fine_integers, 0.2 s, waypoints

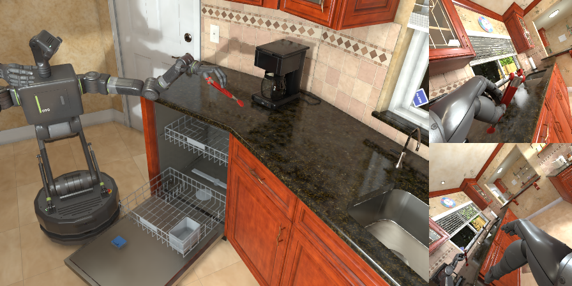R 405 -42 1121, 21 97 -10, 97 -20 13, 96, tips 15 -12 123, 21 106 124, 4 106 125, -13 107 122, -28 104 102. L 658 689 1013, 69 22 -70, -53 -51 -68, 5, tips 15 -41 122, 20 -62 125, 5 -60 124, -12 -57 122, -28 -59 109. Camera 1919 -14 1667, -73 40 -55, 46 89 2
40501,-4178,112089,-13886,-12774,-13957,9600,1495,-1202,12307,2111,10563,12425,395,10632,12533,-1254,10667,12163,-2814,10435,10223,65785,68881,101295,-22157,11098,-7534,529,1451,-4075,12164,1989,-6183,12526,460,-6026,12363,-1232,-5722,12172,-2793,-5929,10918

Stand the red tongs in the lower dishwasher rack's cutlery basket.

40480,-4156,112096,-13873,-12782,-13970,9600,1492,-1200,12307,2112,10562,12425,393,10631,12533,-1256,10666,12164,-2816,10434,10224,68560,65295,101120,-20756,12513,-8950,0,1951,-6675,10864,1987,-3606,11351,460,-4926,11763,-1234,-5716,12174,-2786,-5925,10919
